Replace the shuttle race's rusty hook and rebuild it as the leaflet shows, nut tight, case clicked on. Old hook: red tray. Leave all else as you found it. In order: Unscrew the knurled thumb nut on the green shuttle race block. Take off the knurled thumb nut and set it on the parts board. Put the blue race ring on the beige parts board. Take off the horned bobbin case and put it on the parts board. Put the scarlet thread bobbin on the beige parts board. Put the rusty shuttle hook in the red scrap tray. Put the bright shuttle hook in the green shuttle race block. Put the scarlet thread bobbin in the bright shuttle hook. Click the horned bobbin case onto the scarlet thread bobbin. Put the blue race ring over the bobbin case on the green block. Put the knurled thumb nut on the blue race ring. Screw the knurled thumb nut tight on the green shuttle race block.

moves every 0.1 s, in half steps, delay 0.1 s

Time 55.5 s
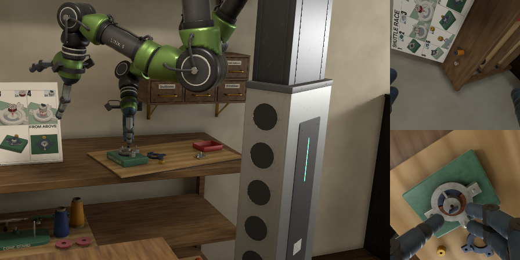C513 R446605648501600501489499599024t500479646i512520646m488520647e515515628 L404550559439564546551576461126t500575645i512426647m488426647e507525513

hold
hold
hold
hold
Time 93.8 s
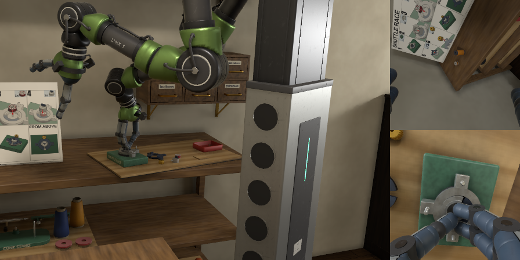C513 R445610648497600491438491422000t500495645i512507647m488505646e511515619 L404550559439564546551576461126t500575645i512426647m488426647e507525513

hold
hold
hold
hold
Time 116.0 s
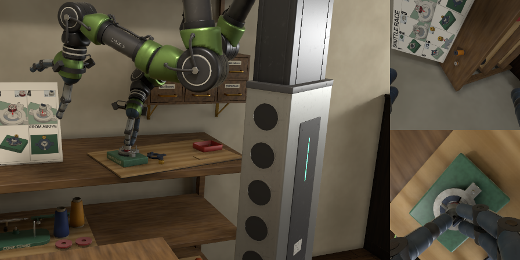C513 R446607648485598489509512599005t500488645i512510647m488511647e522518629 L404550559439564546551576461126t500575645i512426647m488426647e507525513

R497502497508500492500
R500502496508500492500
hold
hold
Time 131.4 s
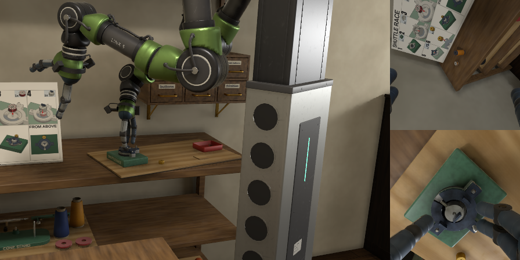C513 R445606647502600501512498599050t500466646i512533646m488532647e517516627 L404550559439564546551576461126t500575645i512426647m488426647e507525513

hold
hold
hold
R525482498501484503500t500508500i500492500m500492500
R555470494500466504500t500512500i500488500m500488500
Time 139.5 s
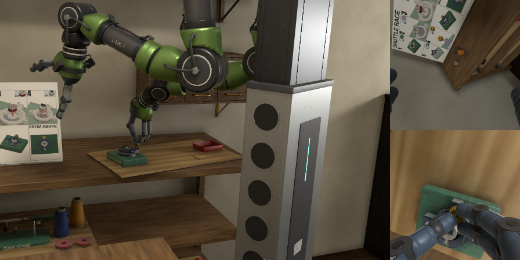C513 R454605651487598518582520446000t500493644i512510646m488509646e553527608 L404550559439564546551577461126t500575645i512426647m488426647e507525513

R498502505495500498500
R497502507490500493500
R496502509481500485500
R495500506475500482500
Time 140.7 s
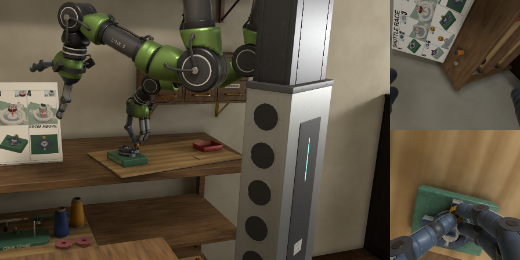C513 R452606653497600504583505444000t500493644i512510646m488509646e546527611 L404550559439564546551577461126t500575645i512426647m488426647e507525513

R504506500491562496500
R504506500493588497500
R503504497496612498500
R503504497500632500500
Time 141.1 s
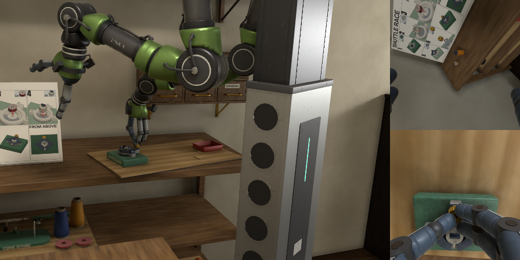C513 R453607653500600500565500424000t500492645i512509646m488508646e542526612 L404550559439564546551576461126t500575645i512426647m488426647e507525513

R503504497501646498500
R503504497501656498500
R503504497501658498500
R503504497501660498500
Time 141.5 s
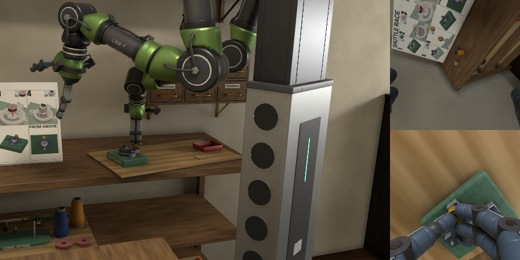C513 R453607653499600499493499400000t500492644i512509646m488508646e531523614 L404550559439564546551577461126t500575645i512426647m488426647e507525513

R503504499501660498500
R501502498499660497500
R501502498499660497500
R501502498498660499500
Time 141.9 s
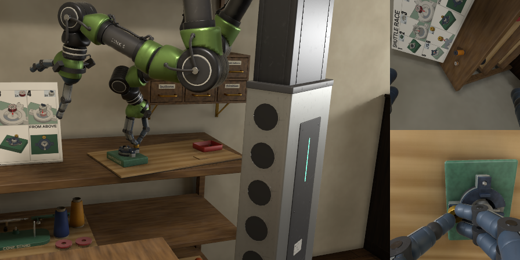C513 R453607653499600500418499443000t500492644i512509646m488508646e515517620 L404550559439564546551577461126t500575645i512426647m488426647e507525513

R501502498498660499500
R503502499498658499500
R503504499498658499500
R503504499498660499500
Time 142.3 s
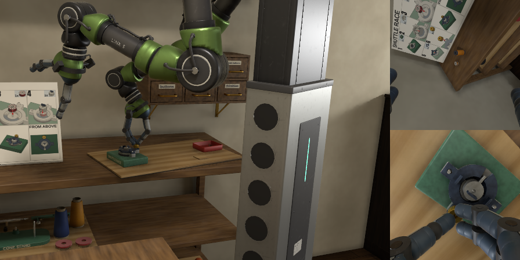C513 R453607653499600501404499528000t500492644i512508646m488508646e506510628 L404550559439564546551577461126t500575645i512426647m488426647e507525513

R502504501497660501500
R502504501499660502500
R502504501499660502500
R502504501499660502500
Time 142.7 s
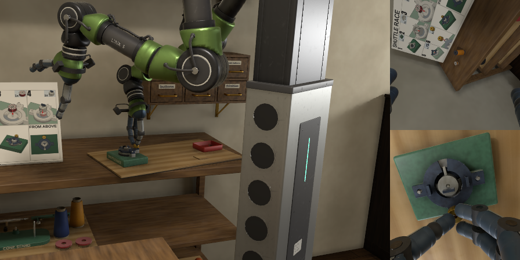C513 R453607653500600501461499592000t500492644i512508646m488508646e514514631 L404550559439564546551577461126t500575645i512426647m488426647e507525513

R502504501499662502500
R502504501499662502500
R503504499499662502500
R504504500501660503500
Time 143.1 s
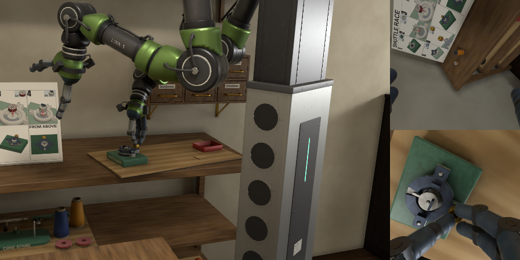C513 R453607652501600501548499588000t500492644i512508646m488508646e529521624 L404550559439564546551577461126t500575645i512426647m488426647e507525513

R504504500501654503500
R504504500501640503500
R504504500501626503500
R504504500501600503500
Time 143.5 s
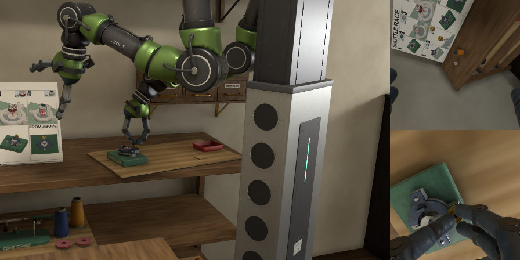C513 R453607653502600500598499521000t500492644i512508646m488508646e541526616 L404550559439564546551576461126t500575645i512426647m488426647e507526513

R503504499501564503500
hold
R503502499502510501500
hold
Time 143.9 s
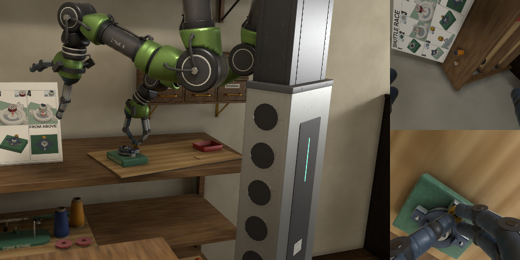C513 R453607653500600499597500477000t500492644i512509646m488508646e544526613 L404550559439564546551577461126t500575645i512426647m488426647e507525513

hold
Ri500493497
R504500500501494498500t500508497i500495498m500495498
R504500500501466498500t500500499i500501499m500501499
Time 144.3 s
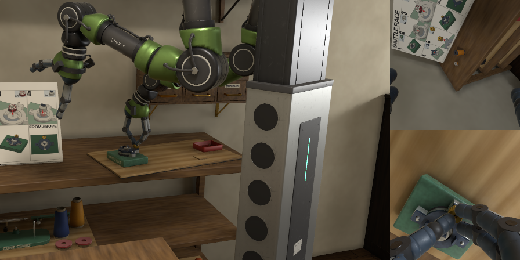C513 R453607653500600500597500476000t500492644i512509646m488508646e544526613 L404550559439564546551576461126t500575645i512426647m488426647e507525513

R504498500501432498500t500494501i500505501m500506501
R504498500500402500500t500493501i500506501m500507501
R503498499499378502500t500492501
R500498500498364504500t500493501
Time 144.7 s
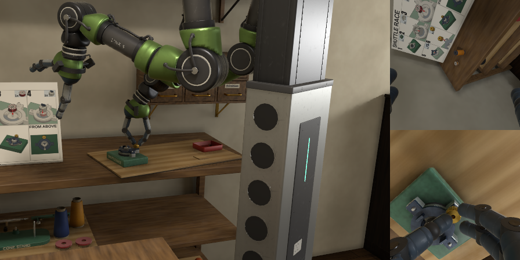C513 R453607653502600501599498513008t500488645i512513646m488513646e543526614 L404550559439564546551576461126t500575645i512426647m488426647e507525513

R498498499497356503500m500501500
R496498500497352501500t500497501
R496496498497352501500t500501500
R498496499498350499500t500502500
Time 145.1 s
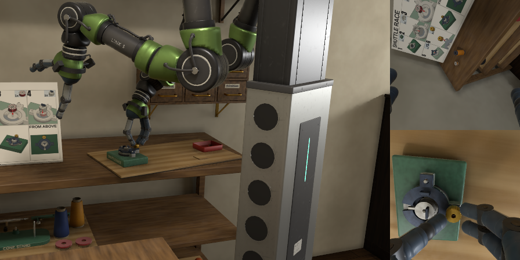C513 R453607653500600501560499580016t500482646i512514647m488515647e534523621 L404550559439564546551576461126t500575645i512426647m488426647e507525513

R501496498498352499500
R503496499498352499500t500502500
R503496499499352497500
R503496499499352497500
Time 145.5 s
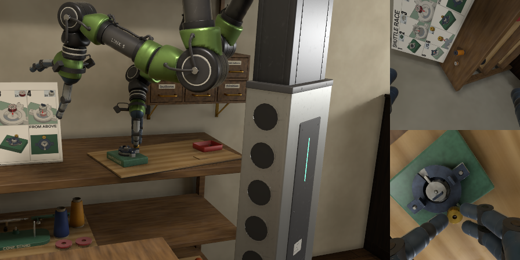C513 R453607653499600501481499598013t500484646i512514647m488515646e520517629 L404550559439564546551576461126t500575645i512426647m488426647e507525513

R501496498501350498500
R501496498501350498500
R503496499501350498500
R503496499503352497500
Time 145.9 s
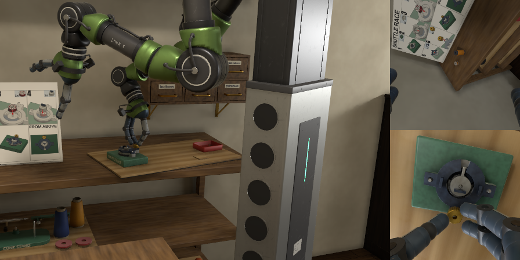C513 R453607653498600500414499551013t500485646i512514647m488515646e509511630 L404550559439564546551576461126t500575645i512426647m488426647e507525513

R503498499503352497500
R503498499503352499500
R503498499503350499500
R504498500503350499500
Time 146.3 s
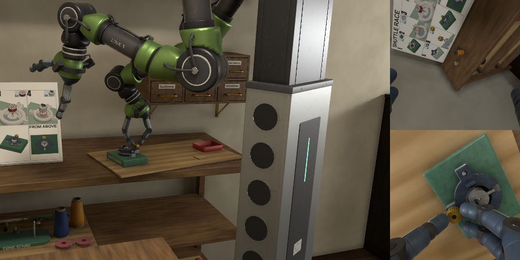C513 R453607652499600499404499471013t500485646i512514647m488515646e509513624 L404550559439564546551576461126t500575645i512426647m488426647e507525513

R504498502503350499500
R502498501502352501500
R502498501502352501500
R503498499503352503500
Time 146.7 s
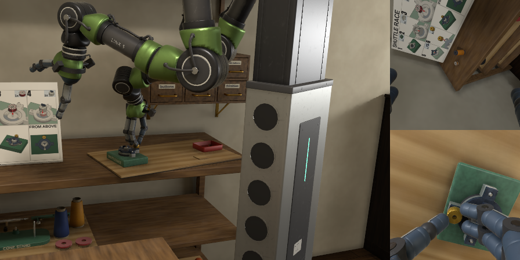C513 R453607652501600498457499410013t500485646i512514647m488515646e521520617 L404550559439564546551576461126t500575645i512426647m488426647e507525513

R502498501503350503500
R502498501502354505500
R500500500500362504500
R500502500500374504500
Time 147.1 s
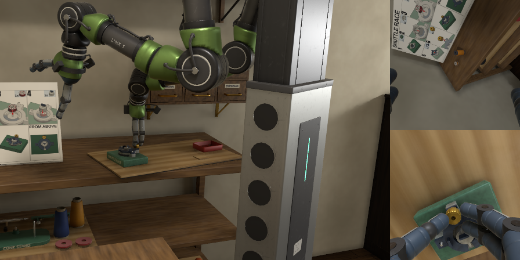C513 R453607652502600498538498408013t500484646i512514647m488515646e536525613 L404550559439564546551577461126t500575645i512426647m488426647e507525513

R499502502502408505500
hold
hold
hold
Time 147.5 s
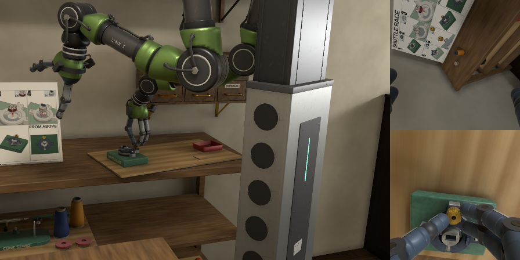C513 R453608653501600500577499436013t500484646i512514647m488515646e543526612 L404550559439564546551576461126t500575645i512426647m488426647e507525513

hold
hold
R500498500i500495500m500495500
R500498500500504500500
Ri500495500m500495500
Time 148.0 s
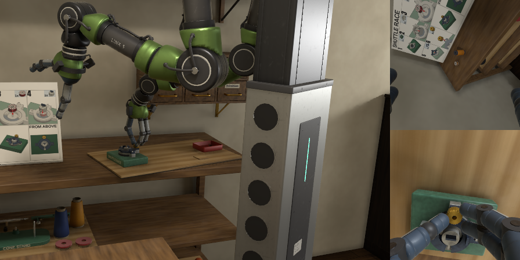C513 R453608653500600500578500437011t500484646i512513647m488513647e544526612 L404550559439564546551576461126t500575645i512426647m488426647e507525513

R500500500500506500500i500495500m500495500
R501500498500506500500i500495500m500495500
R501500498500512500500i500495500m500498500
R501500498500542500500t500505498i500497498m500497498
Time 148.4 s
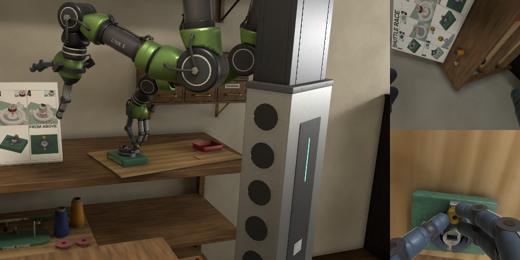C513 R453608653500600500575499434007t500484646i512508647m488508647e543526612 L404550559439564546551577461126t500575645i512426647m488426647e507525513

R500500500500578500500t500506498i500497498m500497498
R500500500500610500500t500507498i500497498m500496498
R500500500502634501500i500497499
R500500500502648501500t500506498i500496498m500496498
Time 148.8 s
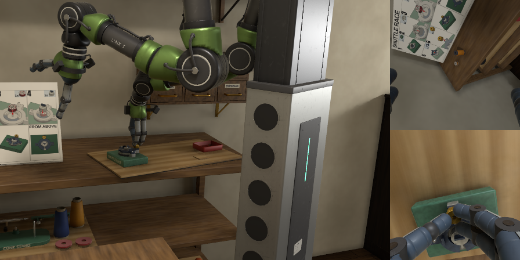C513 R453608652501600499542498409002t500488644i512507646m488507646e540526612 L404550559439564546551576461126t500575645i512426647m488426647e507525513

R500500500503656499500i500495498m500495498
R500500500503658499500t500506498m500494498
R500500500501660498500
R500502500501660498500t500506497i500493497m500493497
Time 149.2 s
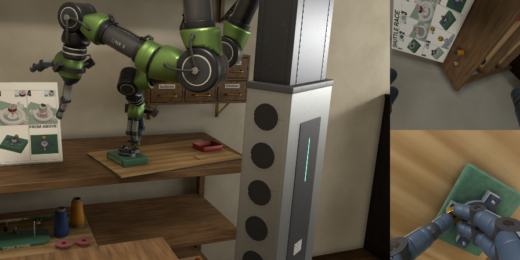C513 R453608652499600499458499409000t500490644i512506646m488507646e526522615 L404550559439564546551577461126t500575645i512426647m488426647e507525513

R502502501499660497500t500507497
R502502501499658497500
R502500501499658497500t500510497i500492497m500492497
R504500502499660497500
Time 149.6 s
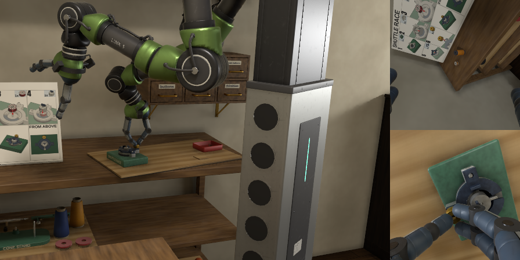C513 R452608652499600500403499475000t500489644i512506646m488506646e510514622 L404550559439564546551577461126t500575645i512426647m488426647e507525513

R504500500498660499500
R504502500498660499500
R503502499497660501500
R503502499497660501500
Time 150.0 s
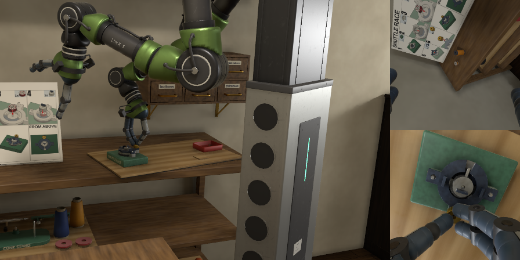C513 R452607653500600501420499560000t500490644i512506646m488506646e506509630 L404550559439564546551576461126t500575645i512426647m488426647e507525513

R503502499499660502500
R503502499499660502500
R501502498499660502500
R501502498499660502500
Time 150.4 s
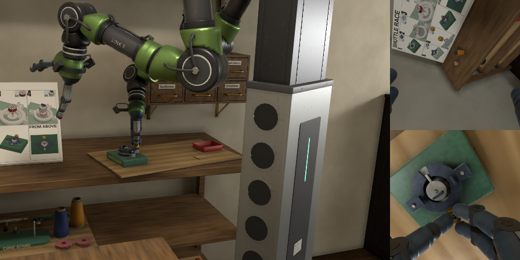C513 R453607653501600501496499600000t500490644i512506647m488507647e517516630 L404550559439564546551577461126t500575645i512426647m488426647e507525513

R501504498498660504500
R501504498498660504500
R501504498500660504500
R501504498501652503500
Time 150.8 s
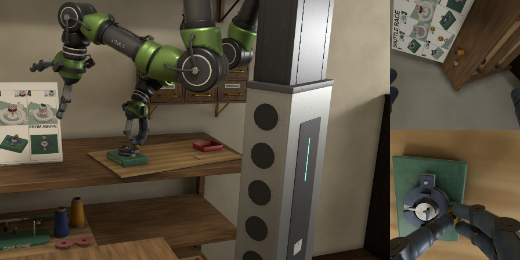C513 R453607653501600500575499566000t500490644i512506647m488507647e533523622 L404550559439564546551577461126t500575645i512426647m488426647e507525513

R501502498501638503500
R501504498501624503500
R501502498500596504500
R500502500503560503500
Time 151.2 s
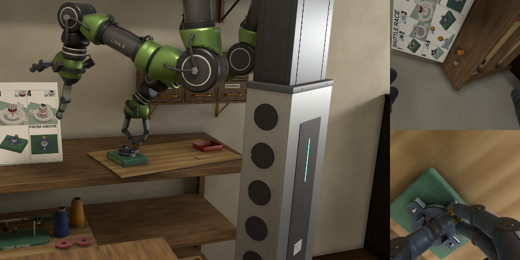C513 R453607653502600499600498495000t500490644i512507647m488507647e542526615 L404550559439564546551576461126t500575645i512426647m488426647e507526513

R500502500501528503500
hold
hold
hold
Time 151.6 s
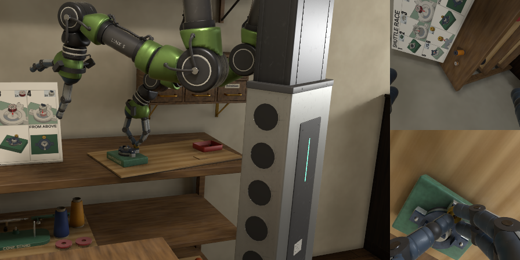C513 R453607653500600500597500476000t500490644i512507647m488507647e544526613 L404550559439564546551577461126t500575645i512426647m488426647e507526513

R500502500
R500500500502494501500t500505498i500495497m500495497
R500500500500466500500t500499500i500502499m500502499
R502498501500432500500t500494501i500507500m500507500
R503498499500402500500t500493502i500508500m500507500
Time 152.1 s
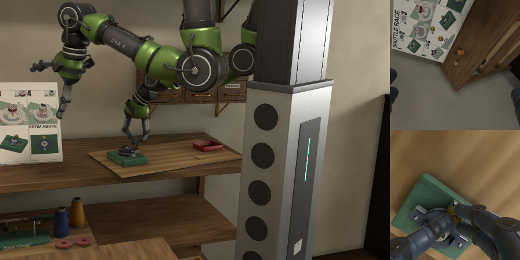C513 R453607653501600500599499485000t500491644i512508646m488508646e544526613 L404550559439564546551576461126t500575645i512426647m488426647e507526513

R501496498499378502500t500492502m500507500
R498498499499364502500t500494502i500503500m500503500
R497496501498356504500
R498498499497352503500t500499500
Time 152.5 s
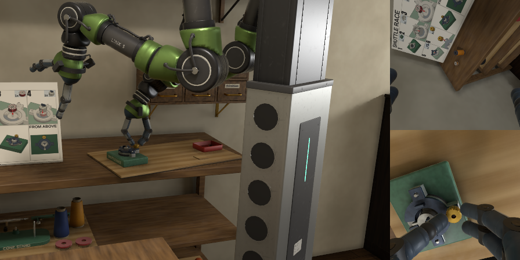C513 R453608653501600501587498550015t500483646i512515646m488515646e539525617 L404550559439564546551577461126t500575645i512426647m488426647e507525513

R498496499497352501500t500502499
R500496500498352499500
R500496500498352499500
R503496499499350497500t500501500
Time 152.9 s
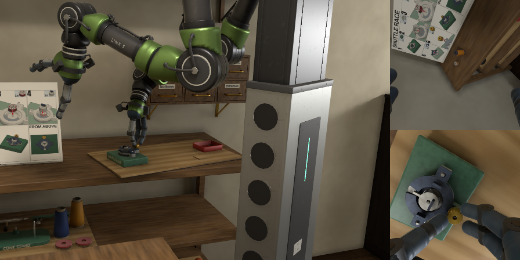C513 R452607653499600501522499598014t500484645i512515646m488515646e527520626 L404550559439564546551576461126t500575645i512426647m488426647e507525513

R503496499499350497500
R503496497499352497500
R503496497499352497500
R503498499501352498500
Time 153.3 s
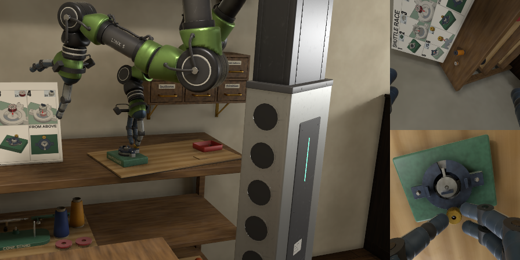C513 R452607653499600500442499582013t500484645i512515646m488515646e512513631 L404550559439564546551576461126t500575645i512426647m488426647e507525513

R503498499501350498500
R503498499503350499500
R503496499503350499500
R503498499503352499500
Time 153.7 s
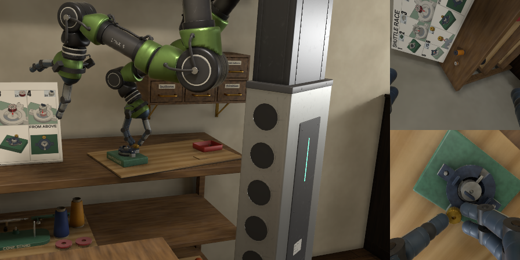C513 R452607653499600499401499512013t500484645i512515646m488515646e506510628 L404550559439564546551576461126t500575645i512426647m488426647e507525513

R503498499503352499500
R503498499504352500500
R504498500504352500500
R504498500504350502500
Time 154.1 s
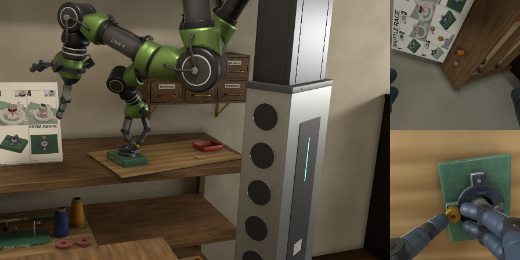C513 R452607652500600499424499435013t500484645i512515646m488515646e514516620 L404550559439564546551576461126t500575645i512426647m488426647e507525513

R504498502502350501500
R502498501502350501500
R502498501503352503500
R502498501503356503500
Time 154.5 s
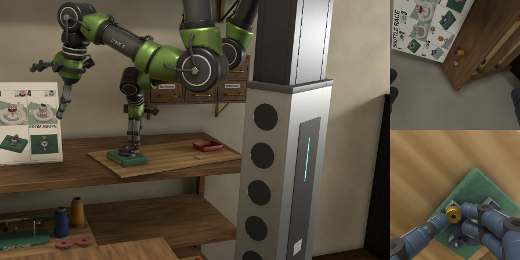C513 R453607652501600498498498400013t500484645i512515646m488515646e529523614 L404550559439564546551576461126t500575645i512426647m488426647e507525513

R502500501502366505500
R502502501500376504500
R499502502500408504500
R499500502502446505500
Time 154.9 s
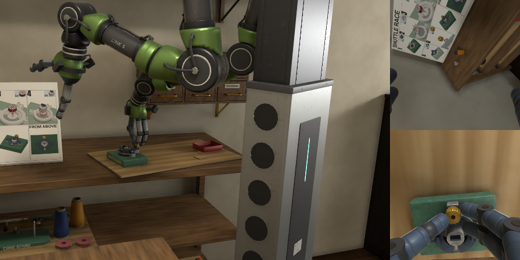C513 R453608652502600499567498426013t500484645i512515646m488515646e541526612 L404550559439564546551577461126t500575645i512426647m488426647e507525513

hold
hold
hold
hold
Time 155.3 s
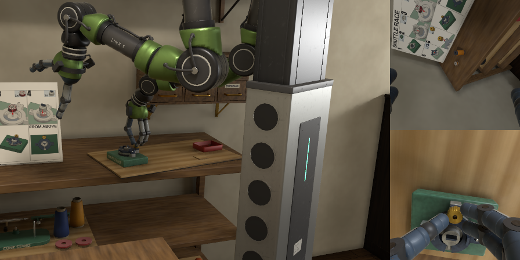C513 R453608652500600500578500437013t500484645i512515646m488515646e544526612 L404550559439564546551576461126t500575645i512426647m488426647e507525513

R502498501500502500500t500505500i500495500m500496500
hold
R502500501500504500500t500505500m500496500
R503500499500506500500t500499500i500495500m500495500
R503500499500508500500t500498500i500495500
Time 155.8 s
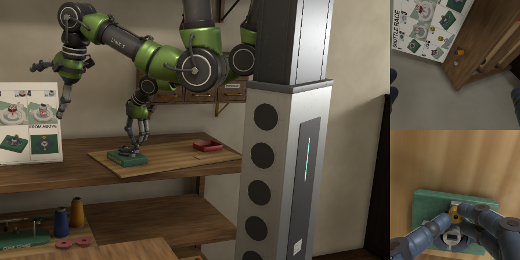C513 R452608653500600500577500436006t500488646i512511647m488512646e543526612 L404550559439564546551576461126t500575645i512426647m488426647e507525513

R503500499498512499500i500500499m500495500
R503500499498542499500i500501500m500495500
R501500498500576500500t500504499i500497499m500498499
R500500500500610500500t500507498i500494499m500497498
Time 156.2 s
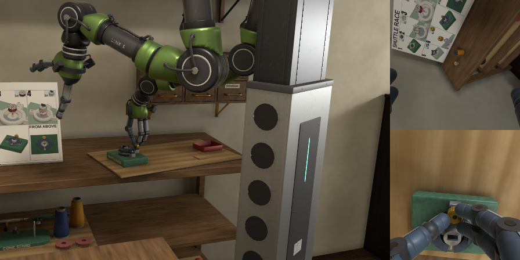C513 R453608652500600499572499430006t500485646i512509646m488508647e543526612 L404550559439564546551577461126t500575645i512426647m488426647e507525513

R500500500501634498500
R502500501503648499500t500507498m500498499
R500502500503656499500t500506498i500494498m500497499
R500502500503658499500t500506497i500494497m500496498
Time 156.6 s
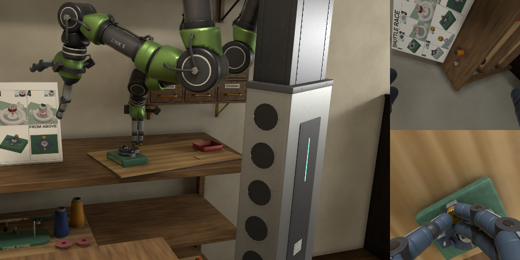C513 R453608652500600499512499401001t500489645i512507647m488507646e534524613 L404550559439564546551576461126t500575645i512426647m488426647e507525513

R500502500501658498500t500505498i500494497
R500502500501658498500t500506498i500493497m500495498
R501502503498658499500t500507497m500494497
R502502501498660499500t500508496i500492496
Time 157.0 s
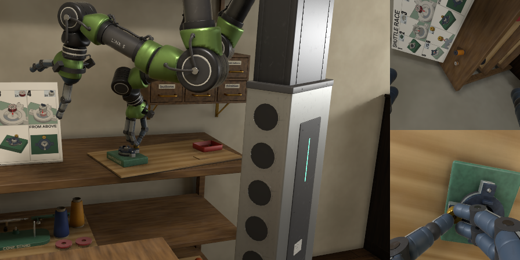C513 R453608652499600500431499428000t500490644i512507647m488507646e517518618 L404550559439564546551577461126t500575645i512426647m488426647e507525513

R502502501498660499500t500509496i500491496m500493497
R502502501498660499500
R502502501498658499500
R502502501497658501500
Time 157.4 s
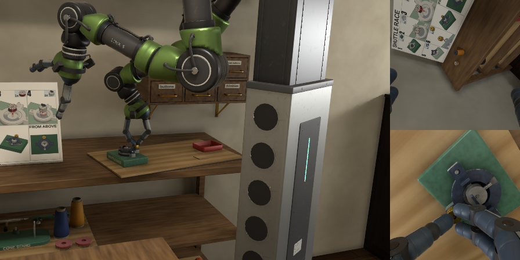C513 R452608653499600501400499509000t500490644i512507646m488507646e506510626 L404550559439564546551577461126t500575645i512426647m488426647e507525513

R502502501497660501500
R503502499499660502500
R503502499499660502500
R503502499498660504500
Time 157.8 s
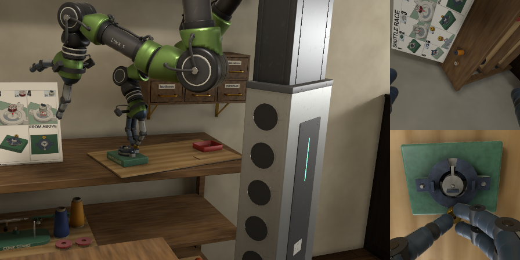C513 R452608653501600501444499583000t500490644i512507646m488507646e510511631 L404550559439564546551577461126t500575645i512426647m488426647e507525513

R503502499498660504500
R501502498498660504500
R501502498498660504500
R501502498498660504500
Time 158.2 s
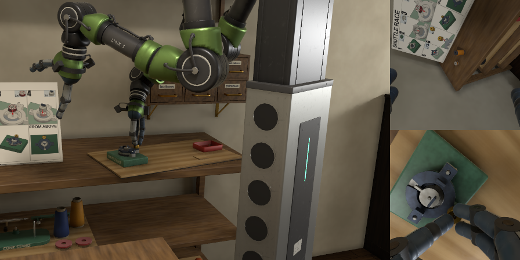C513 R453608653501600501529499596000t500490644i512507647m488507646e525520627 L404550559439564546551577461126t500575645i512426647m488426647e507525513

R501502498501660503500
R501502498501654503500
R501502498501638503500
R501502498502624505500
